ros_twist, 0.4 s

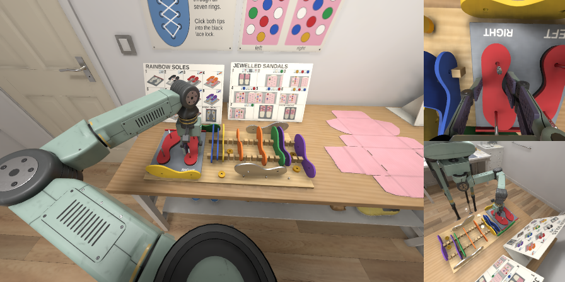R 635 107 48, -1 0 -100, -1 100 0, 46. Base. Head 3 45. Camera 237 4 496, 71 4 -71, 5 -100 0

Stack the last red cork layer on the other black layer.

twist: {linear: {x: 0.000, y: 0.000, z: -0.003}, angular: {x: 0.00, y: -0.01, z: 0.00}}
gripper: {position: 0.056}
cmd_vel: {linear: {x: 0.000, y: 0.000}, angular: {z: 0.000}}
head: {pan: 0.00, tilt: 0.00}
